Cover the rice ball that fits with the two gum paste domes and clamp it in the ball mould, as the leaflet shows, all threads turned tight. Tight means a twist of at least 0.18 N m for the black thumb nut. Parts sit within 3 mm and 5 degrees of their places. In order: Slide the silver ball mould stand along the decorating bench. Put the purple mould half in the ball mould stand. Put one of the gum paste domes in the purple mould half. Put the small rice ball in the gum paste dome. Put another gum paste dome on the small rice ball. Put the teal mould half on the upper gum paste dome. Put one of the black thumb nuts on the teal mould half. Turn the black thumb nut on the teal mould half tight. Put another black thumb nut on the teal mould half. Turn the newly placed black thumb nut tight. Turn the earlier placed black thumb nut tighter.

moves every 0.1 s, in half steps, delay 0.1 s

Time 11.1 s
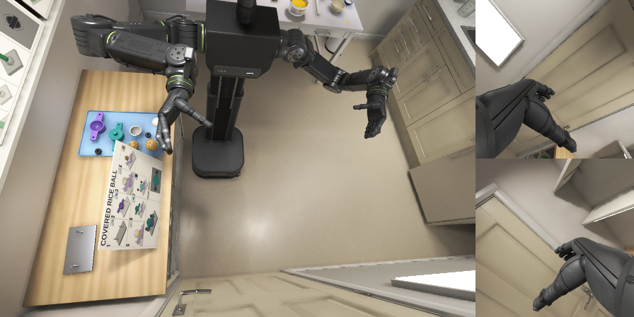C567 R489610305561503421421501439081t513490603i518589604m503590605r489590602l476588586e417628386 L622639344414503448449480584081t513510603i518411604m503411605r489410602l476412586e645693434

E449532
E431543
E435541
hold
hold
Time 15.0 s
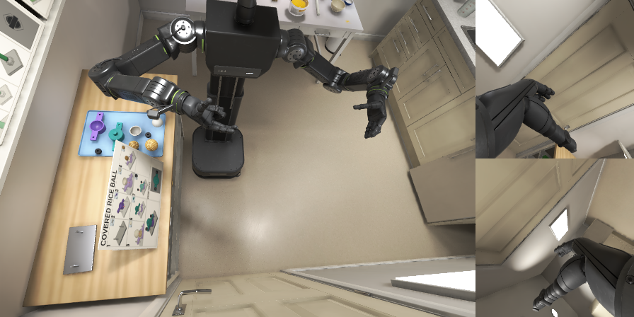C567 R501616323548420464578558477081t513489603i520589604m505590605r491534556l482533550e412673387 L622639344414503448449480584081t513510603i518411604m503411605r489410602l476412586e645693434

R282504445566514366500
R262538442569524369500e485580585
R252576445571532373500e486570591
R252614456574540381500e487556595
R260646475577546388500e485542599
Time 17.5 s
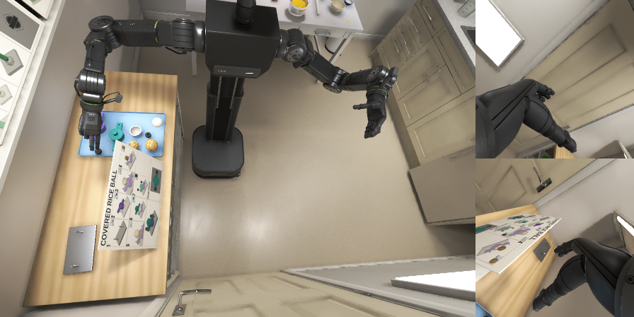C567 R399701344466594495514500401081t513489603i520589604m505590605r491534556l482533550e398673441 L622638344414503448449480584081t513510603i518411604m503411605r489410602l476412586e646693434

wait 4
R501498504
hold
hold
hold
R491516511500496500500t500503501i500494501m500497500
R480536519502492502500t500508501i500488501m500491500e511528521
R464568533504486501500t500512501i500486501m500488500e519544536
R453592541504482501500t500512500i500488500m500488500
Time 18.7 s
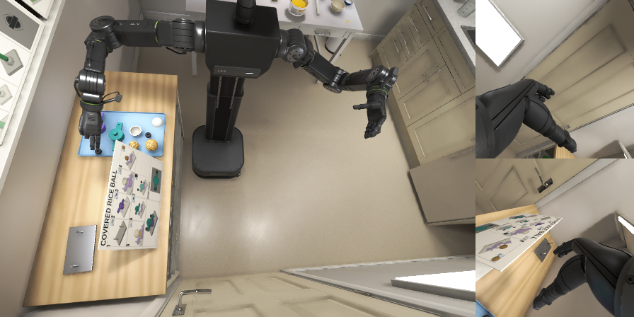C567 R397704346466594495516501401075t513495605i520580605m505584605r491534556l482533550e400676444 L622638344414503448449480584081t513510603i518411604m503411605r489410602l476412586e645693434

R444612550504478501500t500511500i500490500m500488500e529552547
R441618553504476501500t500510500i500496500m500490500e532554542
R439622553506472503500i500496500m500495500e527544533
R440624551506468503500t500502500i500499500m500499500
R442624550508462503500t500503500i500497500m500499500r500500498l500500499
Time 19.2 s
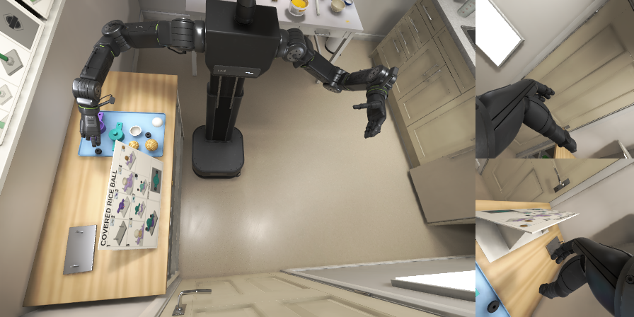C567 R386727355466594493533505406046t513510605i520569606m505569605r491534556l482533550e405686452 L621638344414503448449481584081t513510603i518411604m503411605r489410602l476412586e645693434

R444620548508458503500t500501500i500499500r500500499l501500500
R450612545511456505500t500503500i500499500m500498500r500500499l500500499
R453604539511454505500t499500500r500500501l500500501
R458596534511452505500t500499500
R462588532511454505500t500499500
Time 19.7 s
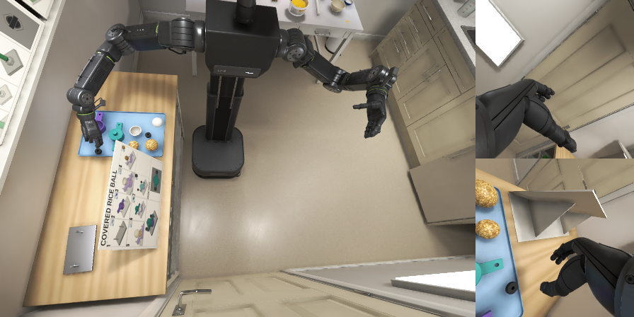C567 R375751364467594489559512420043t512512605i520567606m505568605r491534555l482533550e406690448 L621638344414503448449481584081t513510603i518411604m503411605r489410602l476412586e645693434

R469574524509458505500
R477558521507464505500
R486536514505476503500
hold
hold
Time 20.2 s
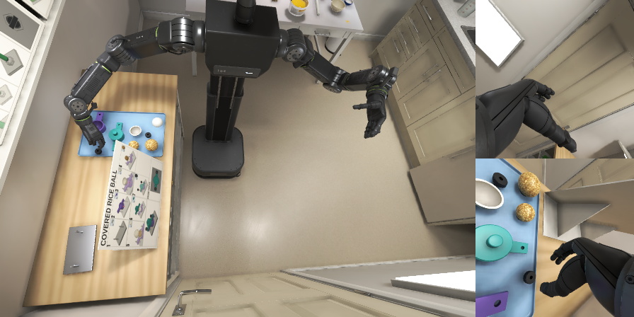C567 R369764368468594486577517438044t513511605i520567606m505568605r491534556l482533550e406694440 L621638344414503448449480584081t513510603i518411604m503411605r489410602l476412586e645693434

R500500502
hold
hold
Re492486499
Re481466497
Re473448492
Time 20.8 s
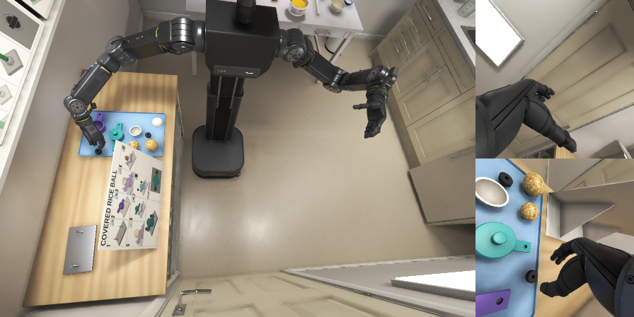C567 R369765368468594486577517439044t513511605i520567606m505568605r491534556l482533550e405692440 L621638344414503448449481584081t513510603i518411604m503411605r489410602l476412586e645693434

Re470440488
Re474442485
hold
hold
hold
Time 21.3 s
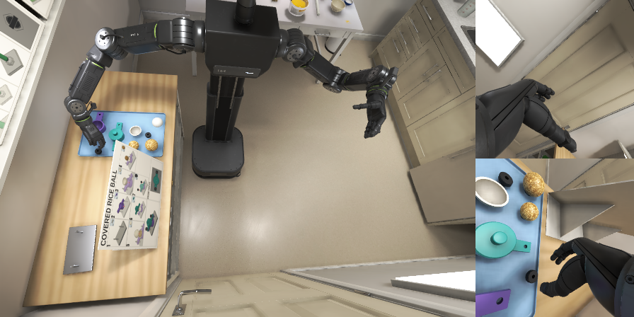C567 R369765368468594486577517439044t513511605i520567606m505568605r491534556l482533550e401682438 L621638344414503448449480584081t513510603i518411604m503411605r489410602l476412586e645693434

hold
hold
B503500500
B509499500
B518498501
B526498501
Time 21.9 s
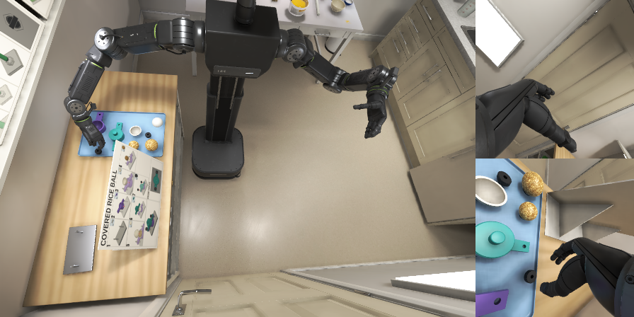C567 R369764365468594485577517439044t513511605i520567606m505568605r491534556l482533550e400682434 L621638342415503448449481584081t513510603i518411604m503411605r489410602l476412586e645693430

R499502492502500500500 B535498501
R501502494 B542497501
B549496501
B554495501
B558495502
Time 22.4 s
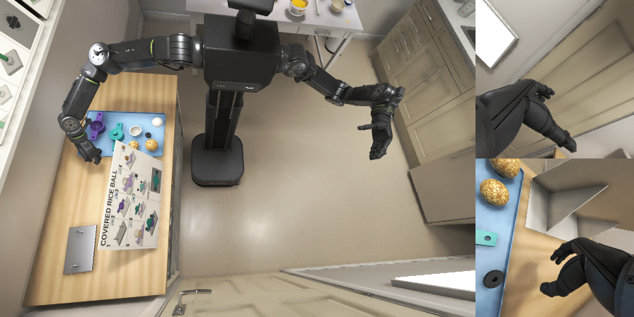C567 R369764345468594486578517439044t513511605i520567606m505568605r491534556l482533550e400682417 L621638322415503448448481583081t513510603i518411604m503411605r489410602l476412586e645693414

B561495502
B564495502
B565495502
B565495502
B563495502
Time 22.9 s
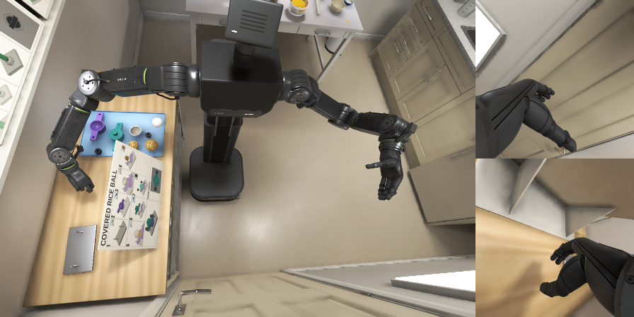C567 R369765311468594486578518440044t513511605i520567606m505568605r491534556l482533550e399682385 L621638290415503447448480583081t513510603i518411604m503411605r489410602l476412586e644693383

B560495501
B556496501
B551496501
B545497502
B538497501
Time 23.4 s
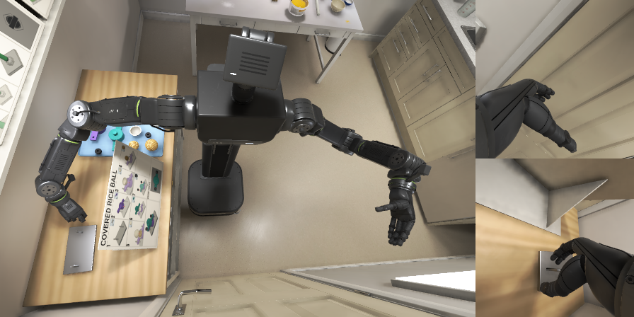C567 R368765279468594486578518440044t513511605i520567606m505568605r491534556l482533550e399682350 L621638259415503447447480583081t513510603i518411604m503411605r489410602l476412586e644693350

B531498501
B522498501
B513499501
hold
hold
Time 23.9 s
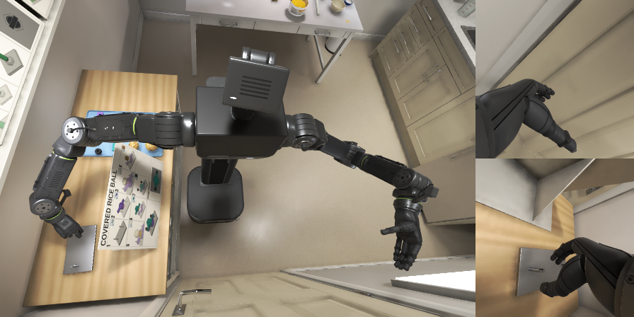C567 R369765268468594486579518441044t513511605i520567606m505568605r491534556l482533550e399682340 L621639249415503447447480583081t513510603i518411604m503411605r489410602l476412586e644693340

hold
hold
hold
hold
hold
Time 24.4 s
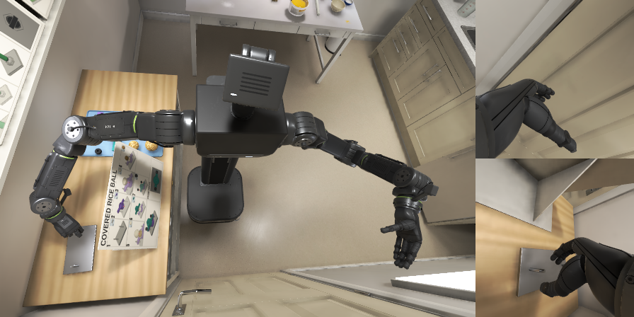C567 R369765269468594486579518441044t513511605i520567606m505568605r491534556l482533550e399682339 L621638250415503447447481583081t513510603i518411604m503411605r489410602l476412586e644693340

hold
hold
R498512498
R497526492
R495542489
